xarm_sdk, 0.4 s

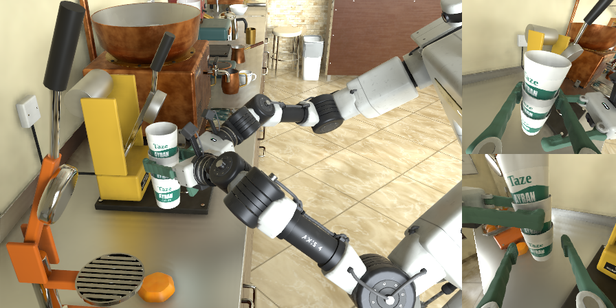R 810 126 1048, 60 76 -26, 79 -62 0, 98. L 833 146 1118, 72 -64 -26, -66 -75 0, 66. Camera 588 1013 1643, 9 -86 -50, -100 -9 -1
right.set_servo_cartesian([810.2, 126.1, 1048.4, -180.0, -75.0, 51.8])
right.set_gripper_position(672)
left.set_servo_cartesian([832.7, 146.5, 1117.7, 179.5, -74.8, -41.0])
left.set_gripper_position(453)

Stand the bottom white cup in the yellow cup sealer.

right.set_servo_cartesian([830.4, 153.1, 1043.6, -180.2, -75.1, 51.8])
left.set_servo_cartesian([832.6, 146.5, 1118.0, 179.5, -74.9, -41.1])
left.set_gripper_position(432)
